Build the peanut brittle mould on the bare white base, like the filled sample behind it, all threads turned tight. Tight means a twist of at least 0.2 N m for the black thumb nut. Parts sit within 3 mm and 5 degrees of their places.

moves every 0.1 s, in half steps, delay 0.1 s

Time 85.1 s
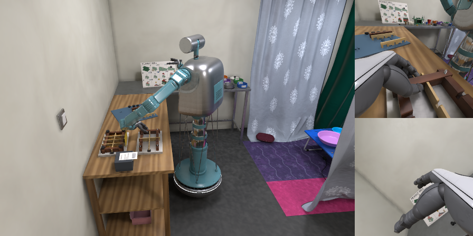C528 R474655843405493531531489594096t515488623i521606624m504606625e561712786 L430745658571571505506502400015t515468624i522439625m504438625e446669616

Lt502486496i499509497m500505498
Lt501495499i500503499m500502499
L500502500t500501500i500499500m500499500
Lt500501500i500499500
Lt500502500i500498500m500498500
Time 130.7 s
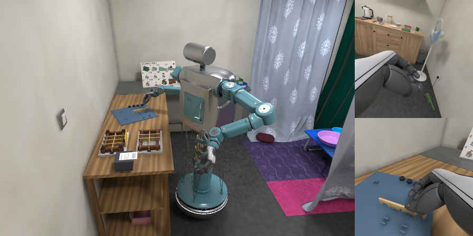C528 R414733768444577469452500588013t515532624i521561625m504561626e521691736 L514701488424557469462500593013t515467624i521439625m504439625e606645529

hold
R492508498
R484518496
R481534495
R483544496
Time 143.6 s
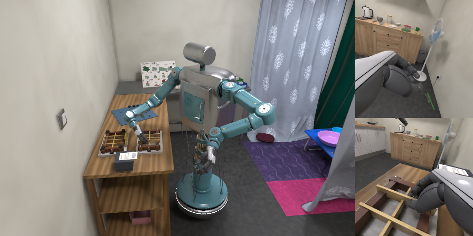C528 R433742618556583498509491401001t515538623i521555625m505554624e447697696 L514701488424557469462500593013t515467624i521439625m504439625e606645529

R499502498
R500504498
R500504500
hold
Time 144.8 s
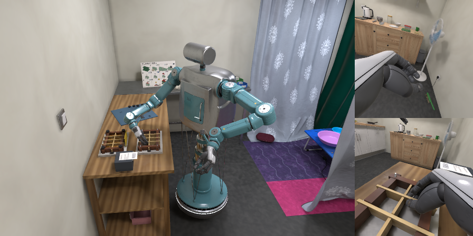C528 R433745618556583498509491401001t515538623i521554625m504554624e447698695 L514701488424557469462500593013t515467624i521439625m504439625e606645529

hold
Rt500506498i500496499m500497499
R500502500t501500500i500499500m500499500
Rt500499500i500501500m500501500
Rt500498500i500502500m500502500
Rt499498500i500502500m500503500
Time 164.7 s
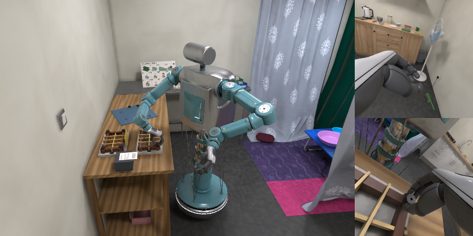C528 R454739605500600500599500487020t515527625i524563626m506563626e436685673 L514701488424557469462500593013t515467624i521439625m504439625e606645529

R498502500500522500500t502518495i499495498m500494497
R498500500500544500500t502521494i498493497m499491497
R500500500500568500500t502515496i499494498m499493498
R502500500500590500500t502515496i499492498m499492498
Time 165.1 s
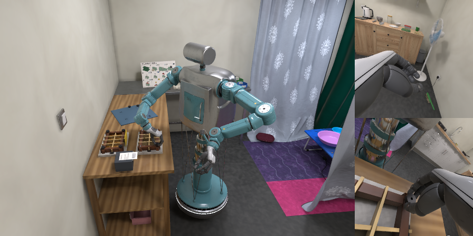C528 R454739605500600500596500470018t515530624i524563625m507563625e436686678 L514701488424557469462500593013t515467624i521439625m504439625e606645529

R502500500500604500500
R502500500500610500500t502516495m500492497
R502502500500612500500t502519494i498491497m500491496e537532565
R502502500498612500500t502521493
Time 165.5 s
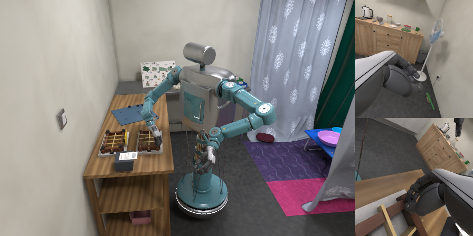C528 R454739605499600500546501411017t515530624i524562625m506562625e439690694 L514701488424557469462500593013t515467624i521439625m504439625e606645529

R502500500498612500500t502522492i498490496m500490495
R502500500500612498500m500490496
R502502499500612498500t504522493
R502500499500614500500
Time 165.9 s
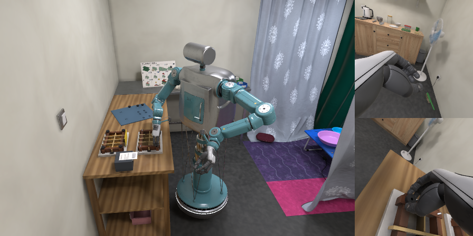C528 R454740605501600500469500405017t514530624i524562625m507563625e452700700 L514701488424557469462500593013t515467624i521439625m504439625e606645529

R502500499502614500500
R502500499502604500500
R502500499502584500500
R502500499502556500500
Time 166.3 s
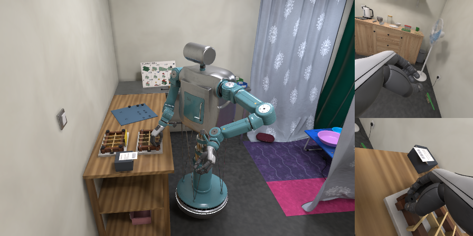C528 R454739605500600499412500452017t514530624i524562625m507563625e473711689 L514701488424557469462500593013t515467624i521439625m504439625e606645529

R502500499502528500500
hold
hold
Rt503517495i498493498m499492497
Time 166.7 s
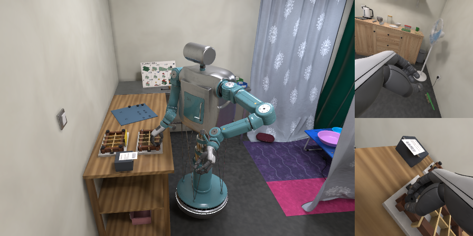C528 R454739605500600499405500469017t514530624i524562625m507563625e479713683 L514701488424557469462500593013t515467624i521439625m504439625e606645529

Rt501506499i499498500m500497499
R502500499500498500500t500499500i500501500m500501500
R502500500500494500500t500499500
R502502500500482498500t500498500i500502500m500502500
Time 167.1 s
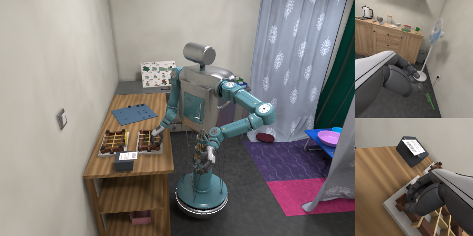C528 R455739605500600500405499468020t514529625i524564625m506564626e479713683 L514701488424557469462500593013t515467624i521439625m504439625e606645529

R500502500500464498500t500498500i500502500m500502500
R500500500500436500500t500495500i500505500m500505500
R500500500500412500500t501496500m500505500e422472565
R500500502500398500500i500503500m500503499
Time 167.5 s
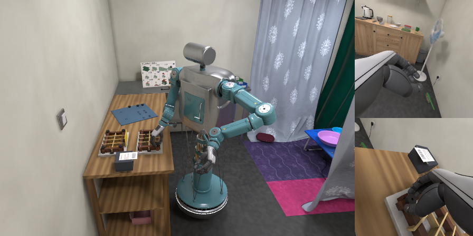C528 R455740605500600500421500438027t514526625i524567625m506568626e474712689 L514701488424557469462500593013t515467624i521439625m504439625e606645529

R498500501500392500500
R498500501500390500500
R498500501500390498500
R496500501499390498500
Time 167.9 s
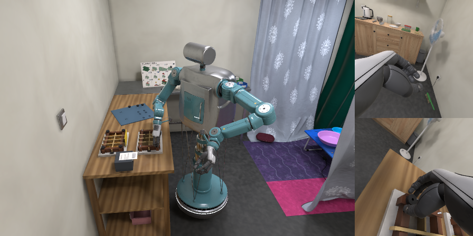C528 R455740605499600501486500401030t515524624i524569625m506570625e454702700 L514701488424557469462500593013t515467624i521439625m504439625e606645529

R496498499499390498500
R496498499500392498500
R497498497500390498500e466470430
R499500498500390498500
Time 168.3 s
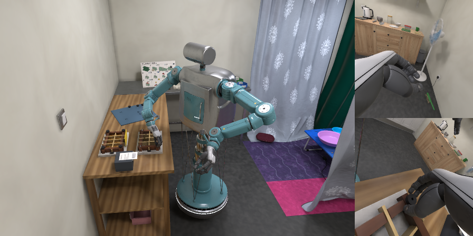C528 R454740605499600500559501419030t515524624i524569625m506570625e439689695 L514701488424557469462500593013t515467624i521439625m504439625e606645529

R500498498500392498500
R500498498500408500500
R499498498498428500500
R498500500500460500500
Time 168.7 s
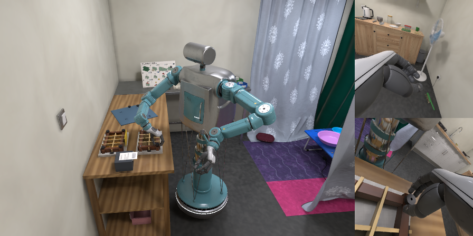C528 R454739604500600500597500477030t515524624i524569625m506570625e436685678 L514701488424557469462500593013t515467624i521439625m504439625e606645529

R500500500500484500500
hold
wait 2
Rt500506500i500495500m500496500
R500502502502502500500
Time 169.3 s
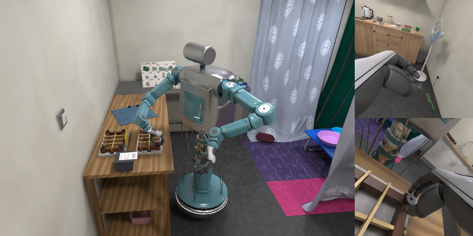C528 R454739604500600500599499489030t515524624i524569625m506570625e436684673 L514701488424557469462500593013t515467624i521439625m504439625e606645529

Rt500506500i500495500
R500502500500502500500t500501500i500495500m500496501
R500500500500504500500i500495500m500496501
R500500500500508500500t501499500i499500500m500496500
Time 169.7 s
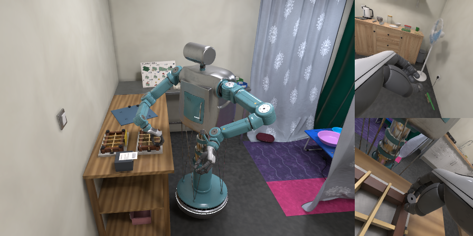C528 R454740605500600500599500488021t514529625i524564626m506566625e436684673 L514701488424557469462500593013t515467624i521439625m504439625e606645529

R500500500500518500500m500494500
R500500500500532502500t501509497i499495498m500496498
R500500502500556502500t502518495i499490497m500494497
R500502502500580500500t502519494i499489497m499493496
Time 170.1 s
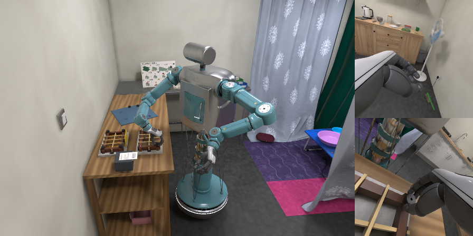C528 R454740604500600500598500479021t515527625i524564626m506562626e436685676 L514701488424557469462500593013t515467624i521439625m504439625e606645529

R500500502500598500500t502520494i498490497m499492496
R500500502500608500500t503521493i498489497m499490496
R502500500498612500500t504522493
R502500500498612500500i498488496
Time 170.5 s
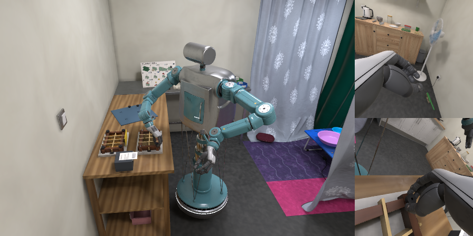C528 R454740605500600501562501422017t513530624i524562625m506563625e438689692 L514701488424557469462500593013t515467624i521439625m504439625e606645529

R502500500498612500500
R502500500500612500500
R502500499500612502500
R502500499500614502500
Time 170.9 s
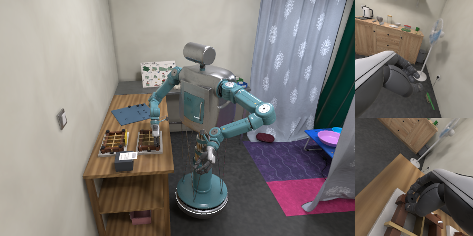C528 R454740605500600500498500400017t513530624i524562625m506563625e448697700 L514701488424557469462500593013t515467624i521439625m504439625e606645529

R502500499500614502500
R502500499500610500500
R502500499502594500500
R502500499502574500500
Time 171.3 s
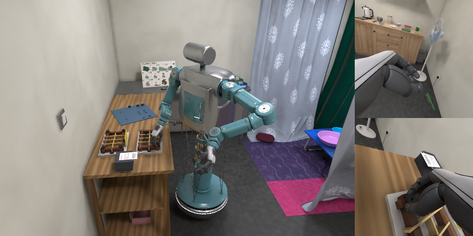C528 R454740605500600500427500431017t513530624i524562625m506562625e468710691 L514701488424557469462500593013t515467624i521439625m504439625e606645529

R502500500501542502500
hold
hold
R502500499t504515496i498491498m500493497
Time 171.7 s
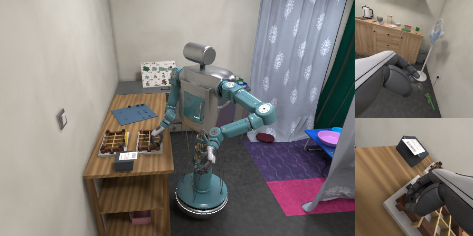C528 R454740605500600500405500469017t514530624i524562625m506562625e477712683 L514701488424557469462500593013t515467624i521439625m504439625e606645529

hold
Rt502508498i499496498m500496498
Rt500501500i500500499m500499500
Rt500499500i500501500m500501500
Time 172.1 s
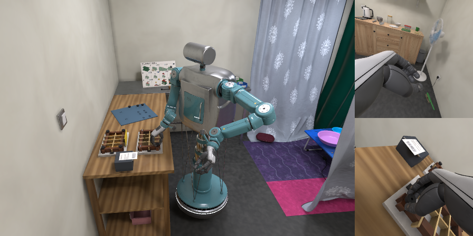C528 R454740605499600500405499468018t514530624i524563626m506563625e477712683 L514701488424557469462500593013t515467624i521439625m504439625e606645529

R502500500500498498500t500498500i500501500m500501500
R502500500500488498500t500498500i500501500m500502500
R500500500500474500500t500497500i500502500m500502500
R500500500500452500500t501496500i500505500m500505500
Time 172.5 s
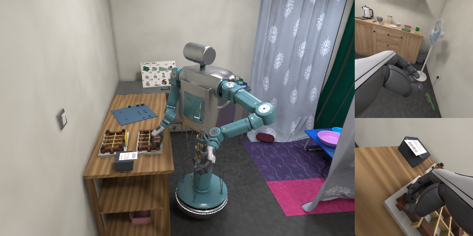C528 R455740605500600500407500463023t513528624i524565626m506566626e476712684 L514701488424557469462500593013t515467624i521439625m504439625e606645529

R500500500500424500500m500505499e432478559
R498500501500404500500m500503499
R498500501498394500500
R500500500499390498500t501500500i499500500m500499500
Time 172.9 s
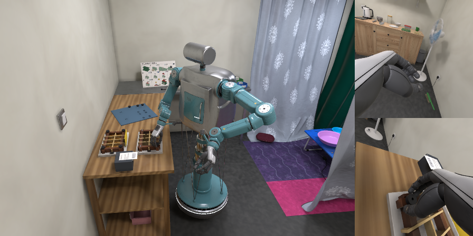C528 R455740605499600501441500419031t514524624i524570626m506570625e464708694 L514701488424557469462500593013t515467624i521439625m504439625e606645529

R500500502500390498500
R496500501500390498500
R496498501499390498500
R496498499499392498500
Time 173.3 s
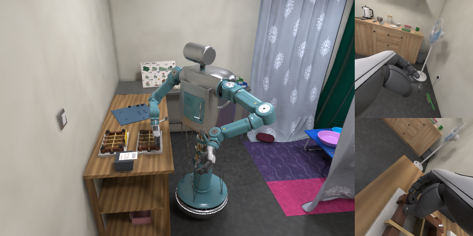C528 R455740605499600501506501400030t515524624i524570626m506569625e445695700 L514701488424557469462500593013t515467624i521439625m504439625e606645529

R496498499500392498500
R497498497500390498500
R499498496500388498500
R501498496499398498500
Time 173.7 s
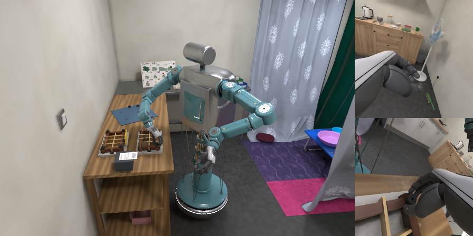C528 R454740605500600501580501440030t515524624i523569626m506569625e435686689 L514701488424557469462500593013t515467624i521439625m504439625e606645529

R500498498498416500500
R500500500500444500500
hold
hold
